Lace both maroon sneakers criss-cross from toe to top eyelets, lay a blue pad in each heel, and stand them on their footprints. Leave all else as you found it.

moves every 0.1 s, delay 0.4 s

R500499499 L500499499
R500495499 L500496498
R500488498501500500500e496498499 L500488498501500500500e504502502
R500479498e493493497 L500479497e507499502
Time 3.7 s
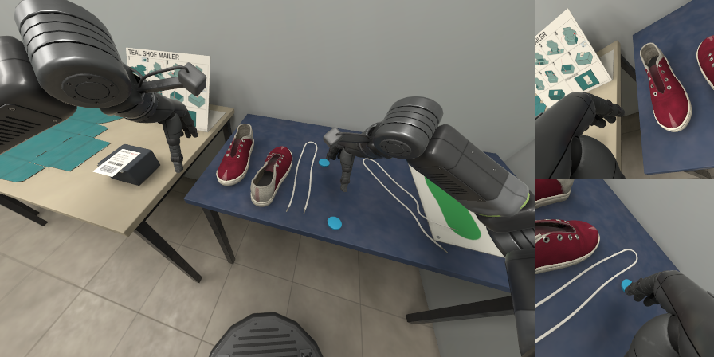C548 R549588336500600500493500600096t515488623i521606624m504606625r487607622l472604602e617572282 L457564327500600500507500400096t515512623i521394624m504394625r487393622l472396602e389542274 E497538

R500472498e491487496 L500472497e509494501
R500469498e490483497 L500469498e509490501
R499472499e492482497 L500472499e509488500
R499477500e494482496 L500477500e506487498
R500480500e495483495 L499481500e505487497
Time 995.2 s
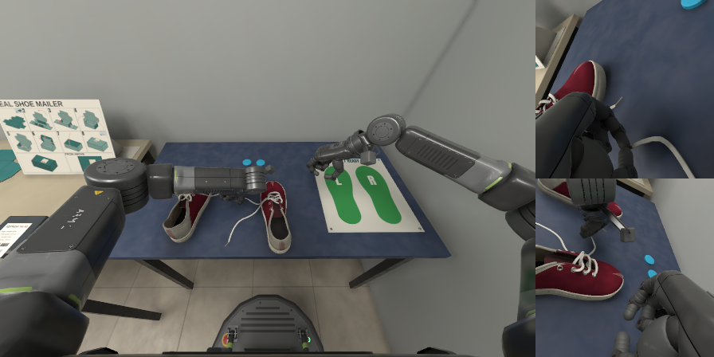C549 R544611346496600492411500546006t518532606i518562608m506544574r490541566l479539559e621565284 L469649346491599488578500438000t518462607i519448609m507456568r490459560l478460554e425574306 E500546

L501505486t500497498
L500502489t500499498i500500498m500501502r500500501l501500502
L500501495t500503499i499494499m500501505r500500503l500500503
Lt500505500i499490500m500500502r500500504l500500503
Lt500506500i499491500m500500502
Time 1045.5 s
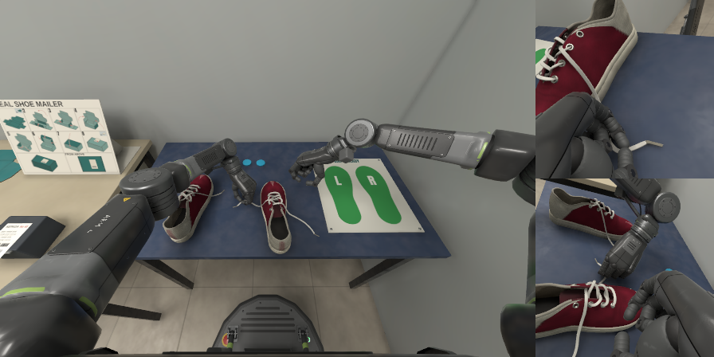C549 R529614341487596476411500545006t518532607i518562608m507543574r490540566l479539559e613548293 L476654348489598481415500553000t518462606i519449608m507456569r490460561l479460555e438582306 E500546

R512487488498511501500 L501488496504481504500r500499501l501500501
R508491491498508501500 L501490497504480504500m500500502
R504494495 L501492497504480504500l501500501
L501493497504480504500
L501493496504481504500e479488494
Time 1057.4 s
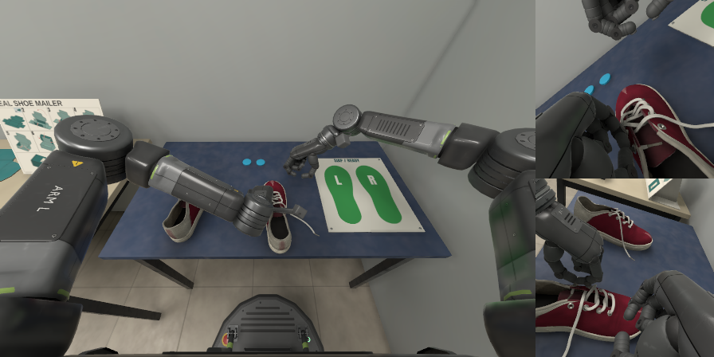C549 R526613347493595470403500525006t518532607i518562608m507543574r490540566l479539559e603552301 L501631328506599512498512401000t518462606i520449608m507456568r490458561l479459555e427554309 E500546

Lt500506500i499490500r500502503
Lm500500503r500500502l500500502
Li499497500r500500502
L497494499
L493486498500501500500l500501501
L489481499500505500500l501502502
L486482501499510500500l501501502e475480491
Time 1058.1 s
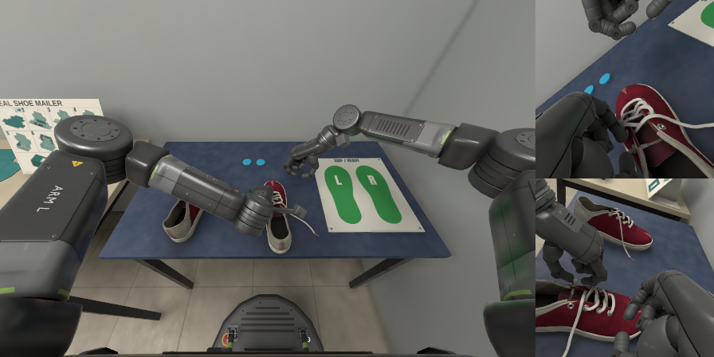C549 R526613347492595470403500525006t518532607i518562608m507543574r490540566l479539559e603552301 L501631328506599511498512401005t517467606i518439608m507456574r490460564l478459557e427554309 E500546

L486484504498515501500e470479488
L486487505498518501500e468481486
L487489505498519501500e471482486
L487490505498519500500e474483485
L488489506497519500500
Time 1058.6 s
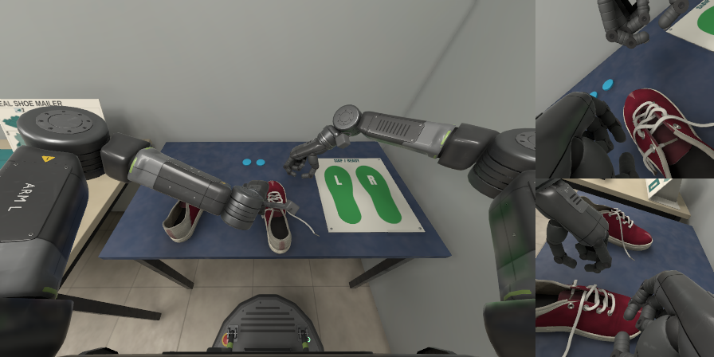C549 R526613347492595470403500525006t518532607i518562608m507543574r490540566l479539559e603552301 L497625329506599510489511401005t517468606i518439608m507456574r490460566l479461560e421549307 E500546

L488487506497519500500
L488489505498519501500
L488489506498520501500
R500499497502501499500 L488489506498520501500e491479488
R501498494504503498500 L488489506497519500500e495481490
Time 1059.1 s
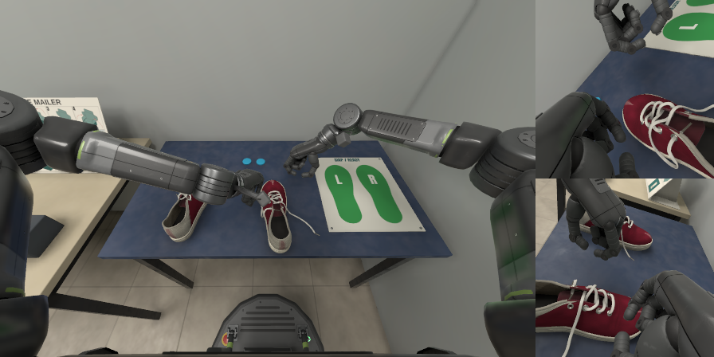C550 R526612347493595470403500525006t518532607i518562608m507543574r490540566l479539559e604552300 L491619331507600504458506410005t518468606i518439608m507456574r490460566l479461560e407538299 E500546

R502495489507506498500 L488490505497519500500e497484492
R503495485508508497500 L489490506498518501500e496492494
R503494483509510497500 L491489506499517501500e490506495
R502494484510510496500 L492491504499515500500e485519496
R501494485509509497500 L492493502498513500500
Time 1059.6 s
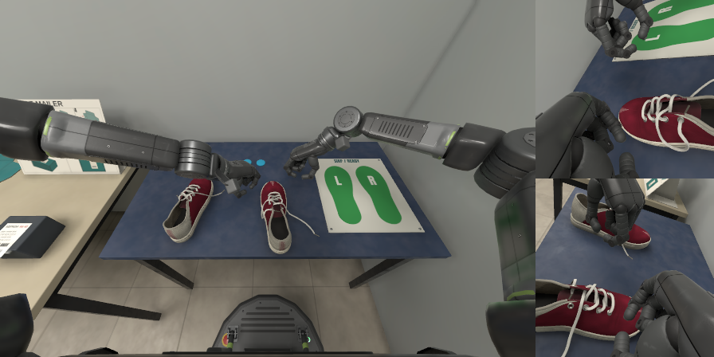C549 R527613346493596474404501528006t518532607i518562608m507543574r490540566l479539559e605551300 L485615334507600497430502428005t518468606i518439608m507456574r490460566l479461560e401530293 E500546

R500494488507507498500 L494495501499510500500
R500497492504504498500 L497497500499506500500
R501498496502502499500 L499498500500503500500
hold
hold
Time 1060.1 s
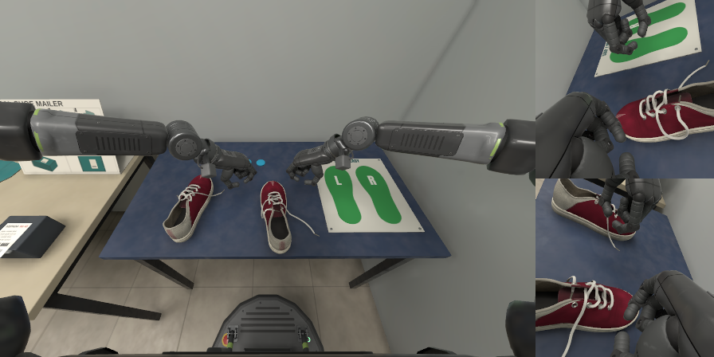C549 R528610339495599490409500542006t518532607i518562608m507543574r490540566l479539559e613542293 L481611337505600493414500448005t518468606i518439608m507456574r490460566l479461560e397533290 E500546

hold
hold
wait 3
L501499499
hold
hold
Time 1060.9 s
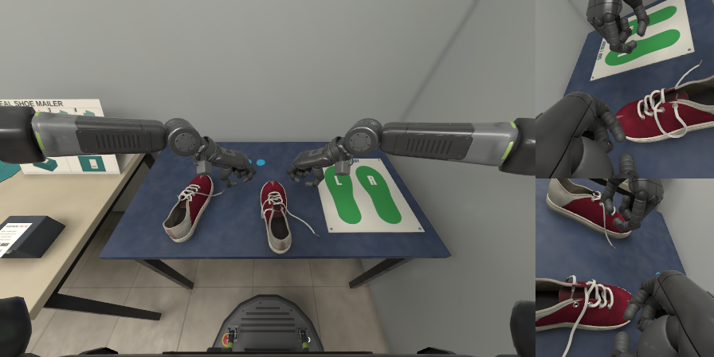C549 R528610338496600492411500545006t518532607i518562608m507543574r490540566l479539559e614540291 L480610337504600492412500452005t518468606i518439608m507456574r490460566l479461560e395535290 E500546

hold
R497501498500504499500t500501500
R495503496500508499500t500503499i500497499m500500499r500500499l500500499
R491504495501513498500t500502500i500498500m499500500r500500501l500500501
R489506493501516498500t500502499i500498499r499500500l500499500
R488506492501518497500t500503499i500497499m500500497r500500497l500500498e487490508
R488507492500519497500t500499500i500499500m500500501r500499500l500499500e489498509
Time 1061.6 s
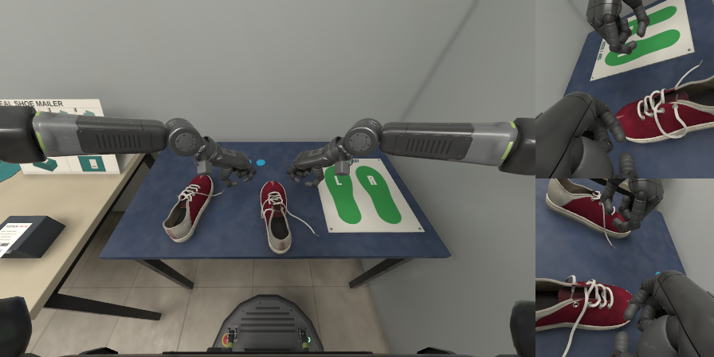C549 R528610338496600492411500546006t518532607i518562608m507543574r490540566l479539559e614539291 L480610337504600492412500452005t518468606i518439608m507456574r490460566l479461560e396535290 E500546

R488507493500519498500t500501499i500498499m500500499r500500499l500500499e487503511
R487507494501519498500t500498501i500501501m500500502r500500502l500500502e485505513 L500499499
R487508493501520498500i500501501e484507514
R487507493501519498500t500499501
R487507493501519498500
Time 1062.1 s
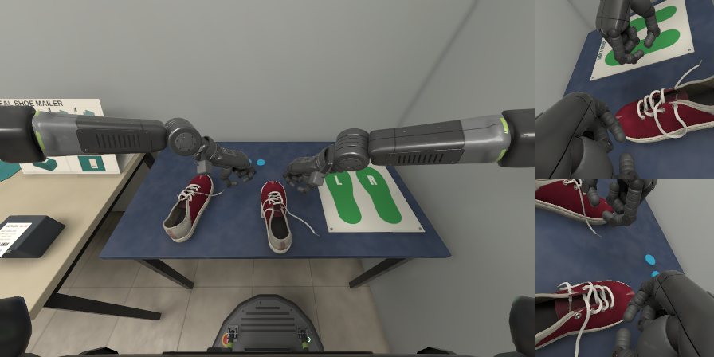C549 R523614335499600494427504568001t518535606i518559607m506543572r490540564l479539558e609534294 L480610337504600492412500452005t518468606i518439608m507456574r490460566l479461560e396535290 E500546

R488506494501519498500
R488507493501519498500
R488507493500519497500
R488508493500519497500e467506516
R489511493500518498500e468507514
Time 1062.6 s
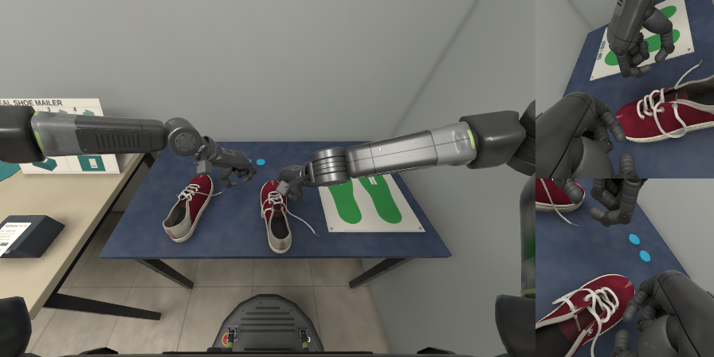C549 R517618332501600495453505588003t518534606i518560608m506543574r490540566l478539560e600537301 L480610337504600492412500452005t518468606i518439608m507456574r490460566l479461560e396535290 E500546

R492517494501513498500
R496521495501508499500
R500523496
R502519498
R502511499
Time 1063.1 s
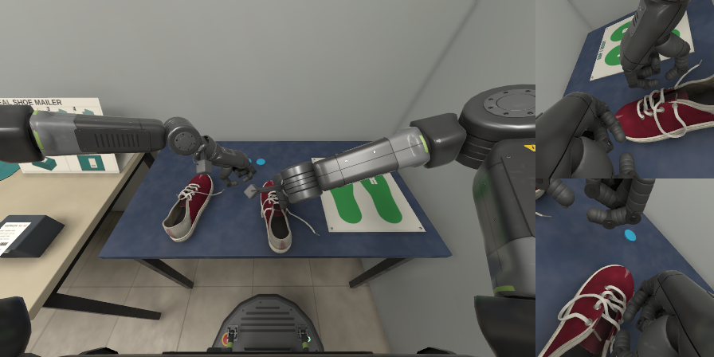C549 R511622328503600495484506599003t518534606i518560608m506543574r490540566l478539560e587540308 L480610337504600492412500452005t518468606i518439608m507456574r490460566l479461560e396535290 E500546

hold
hold
hold
hold
hold
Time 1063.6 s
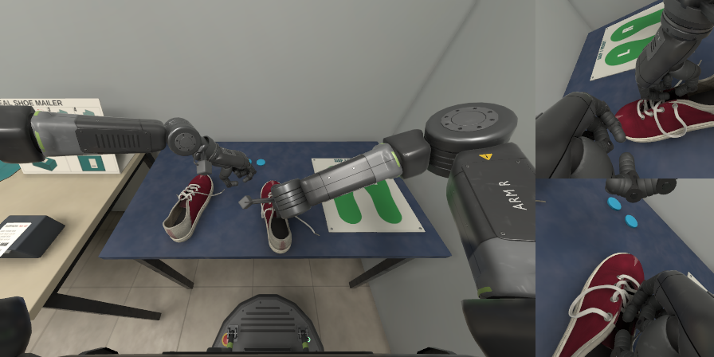C549 R510632327504600495491505599003t518534606i518560608m506543574r490540566l478539560e582548310 L480610337504600492412500452005t518468606i518439608m507456574r490460566l479461560e396535290 E500546

R502499499
hold
hold
hold
R501502499
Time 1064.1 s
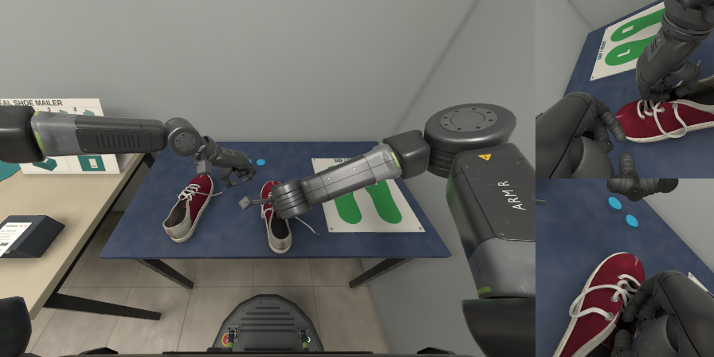C549 R510632327504600495491505599003t518534606i518560608m506543574r490540566l478539560e582548310 L480610337504600492412500452005t518468606i518439608m507456574r490460566l479461560e396535290 E500546

R501505499499500500500
R501507498
R501507498
Ri499501500
R501502499
Rm500501501
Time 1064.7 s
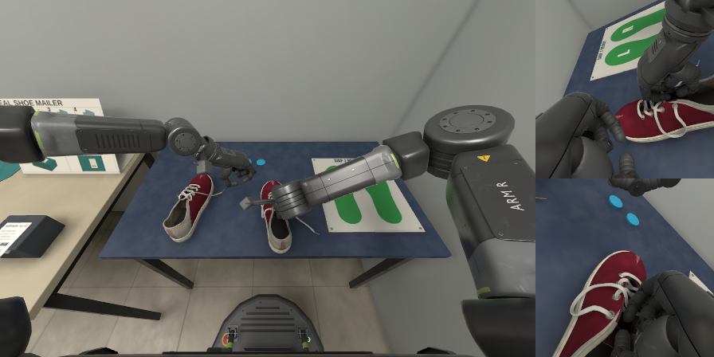C549 R511633327504600494491506599003t518534606i518560608m506543574r490540566l478539560e583549310 L480610337504600492412500452005t518468606i518439608m507456574r490460566l479461560e396535290 E500546

hold
Rm500501502
Rt500505500i501495500m500500501
hold
Rt500504500
R501502498i500495500
hold
Rt500501500i501495500
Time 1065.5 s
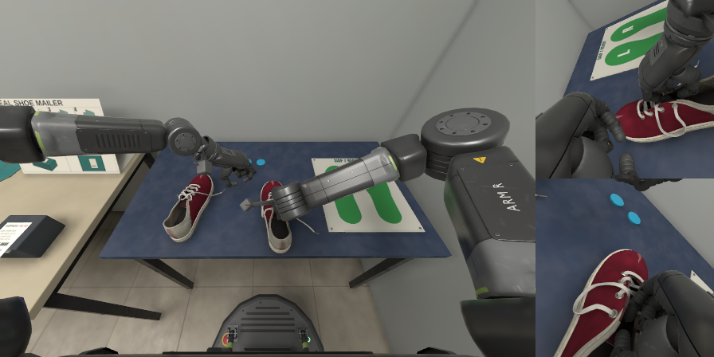C549 R510634327504600495491506599002t518535606i518560608m506543573r490540566l478539560e582550311 L480610337504600492412500452005t518468606i518439608m507456574r490460566l479461560e396535290 E500546

Rt500503500i501495499
Rt500504500
Rt500505499i501495498
Rt500501499i500499499
Rt500503497i500496497m500500501r500500499l501500499
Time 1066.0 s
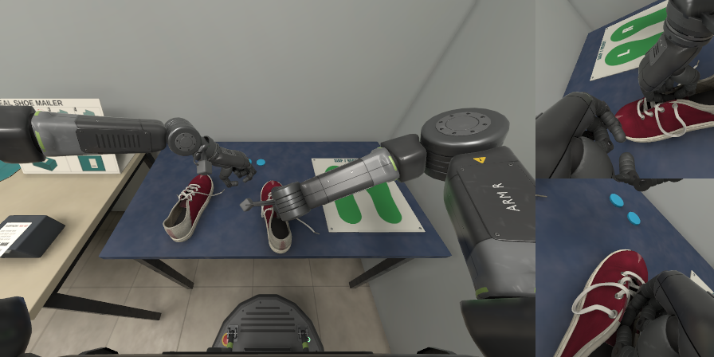C549 R510635327504600495491506599000t518539607i519553608m507543573r490540566l478539560e582550311 L480610337504600492412500452005t518468606i518439608m507456574r490460566l479461560e396535290 E500546

Rt500505496i500494496m500500498r500500497l501500497
R500500498t500505497m500500497e499498500
R500497498i501495497m500500497r500500497l501500497e498495500
R499494498m500500497r500500497l500500497
R498491498m500500497
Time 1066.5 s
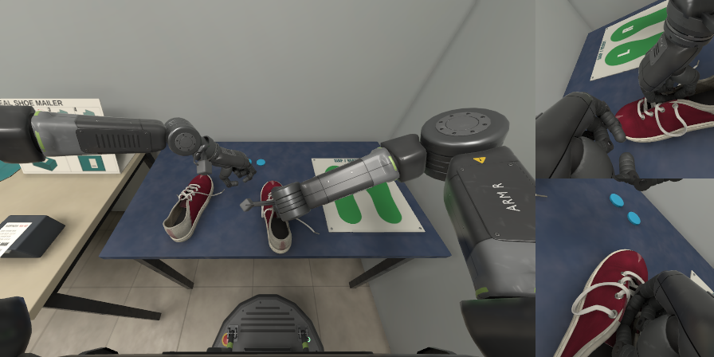C549 R510635327504600495491506599000t518540607i519552609m507543573r490540566l479539560e582550311 L480610337504600492412500452005t518468606i518439608m507456574r490460566l479461560e396535290 E500546

R498488500t500503498i501496498m500500497r500501497l500501498
R499486501m500501499
R501488501r500501499l500501500
Rm500500501
Rr500501501
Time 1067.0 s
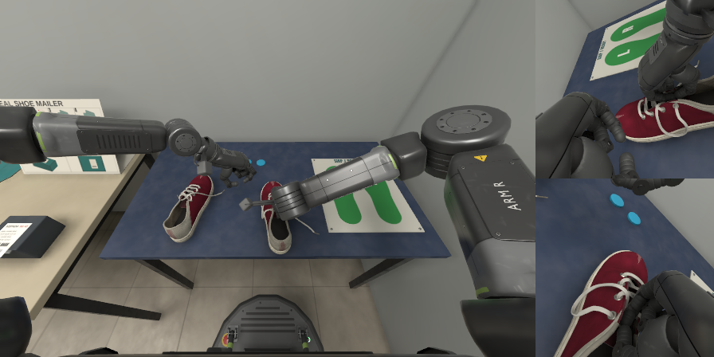C549 R510633327504600494491506599000t518539607i519552608m507543568r490540561l479539555e582548310 L480610337504600492412500452005t518468606i518439608m507456574r490460566l479461560e396535290 E500546

hold
hold
R503495500501499499500
R507491502502497497500
R510489504503493494500
R513490505504489491500
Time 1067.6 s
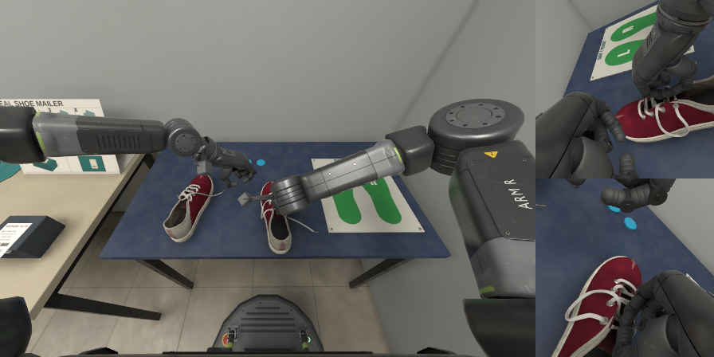C549 R510629328504600494491506599000t518539607i519552609m507544568r490541560l478540554e582546310 L480610337504600492412500452005t518468606i518439608m507456574r490460566l479461560e396535290 E500546

R514490507505487490500e503483496
R515491507505486489500e502482496
R515490508505486489500
R516490508505485489500
R515487512505484491500
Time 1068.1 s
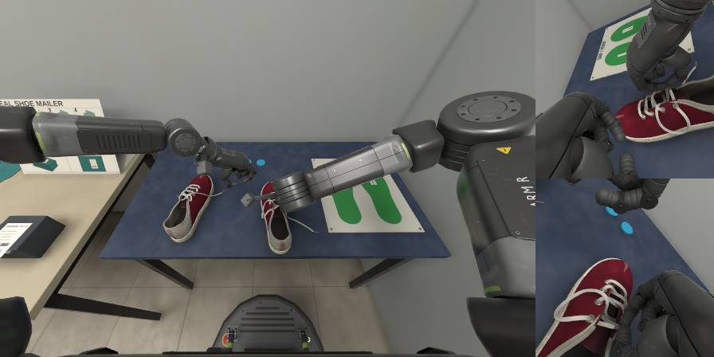C549 R513626330512599499482503598000t518539607i519552609m507544568r490542561l479540554e584542309 L480610337504600492412500452005t518468606i518439608m507456574r490460566l479461560e396535290 E500546

R515486516504484493500
R514484521502483496500
R514482525501482499500
R513482526500482500500e529498484
R513483524500484500500
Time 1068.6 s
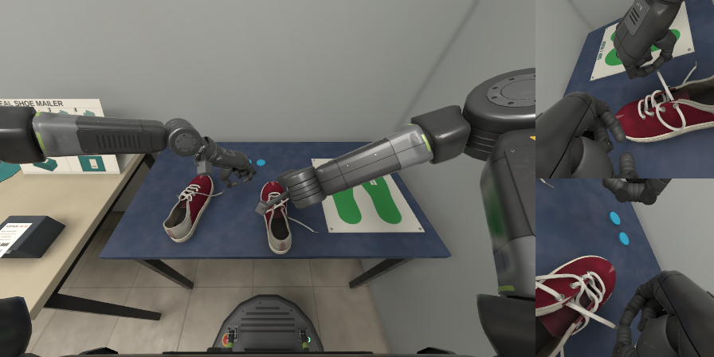C549 R521621335528595513458500591000t518539607i519552609m507544568r490542561l479540554e587534306 L480610337504600492412500452005t518468606i518439608m507456574r490460566l479461560e396535290 E500546

R512485520500488500500t500504498
R511486516500493501500r499500499e513499491
R510489512t500505498i500495497m500500499l500500499e513504493
R509490509500499500500t500504499i500496498e510505495
R506493505e505501497
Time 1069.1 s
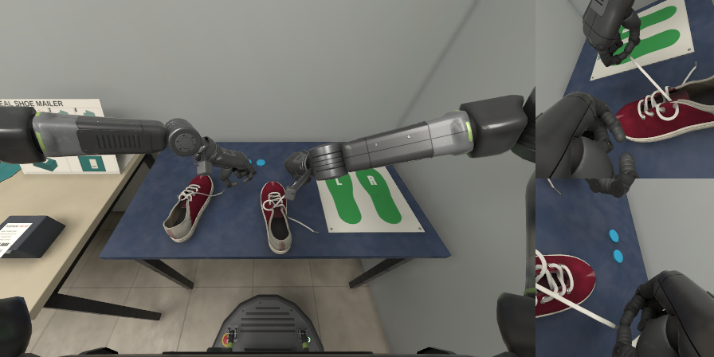C549 R527613348526594522434500575000t518539607i519552609m507544568r490542561l479540554e599530300 L480610337504600492412500452005t518468606i518439608m507456574r490460566l479461560e396535290 E500546

Rm500500501l501500501
Rr500500501
hold
Ri501496497
hold
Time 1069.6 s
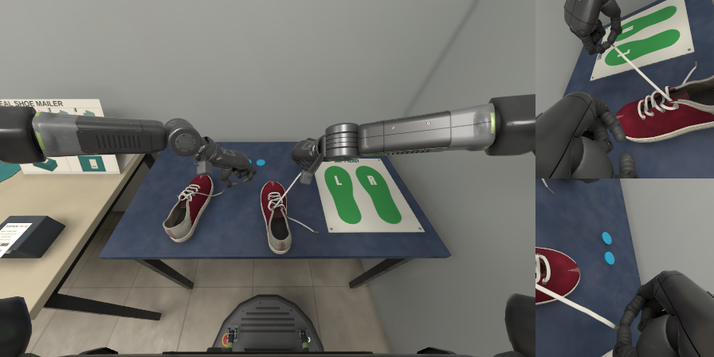C549 R532608354524594524429500570000t517540607i519552609m507544567r490541560l478540554e604530296 L480610337504600492412500452005t518468606i518439608m507456574r490460566l479461560e396535290 E500546

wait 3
R502498501
R504496503
R506494504
R505495504500500501500
R503503504497500503500
R501513504494500506500
R499525504491500509500
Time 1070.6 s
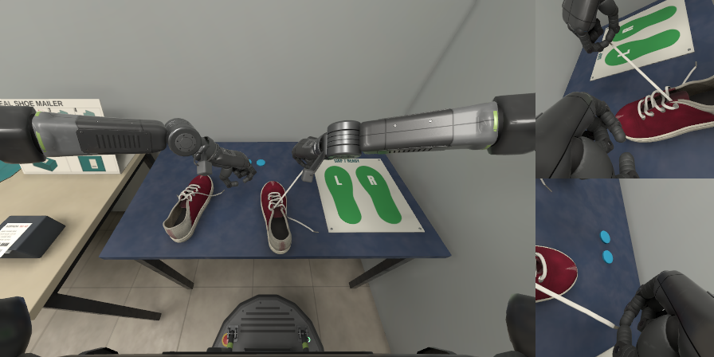C549 R533607355524594524429500570000t517540607i519552609m507544568r490541561l479540555e604530296 L480610337504600492412500452005t518468606i518439608m507456574r490460566l479461560e396535290 E500546

R498533504489500512500
R497536504487500513500e502528506
R497537503487500514500e502535506
R496539503487499514500e500537506
R496540502488499513500
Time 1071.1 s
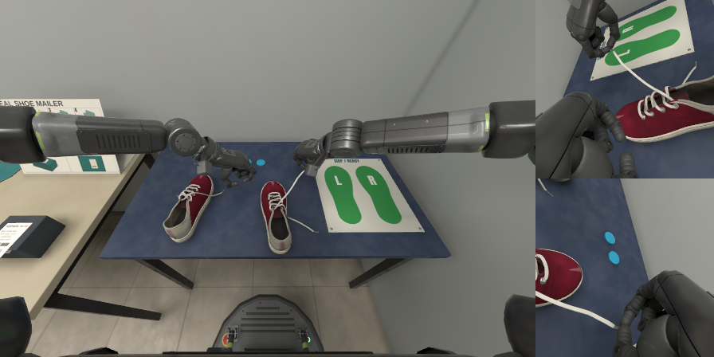C549 R533614357515598515429500570000t517540607i519552609m507544568r490541561l479540555e605533296 L480610337504600492412500452005t518468606i518439608m507456574r490460566l479461560e396535290 E500546

R495539500490500511500
R495537497492500509500
R496535495495500506500
R496533495496500504500
R496527496498500503500
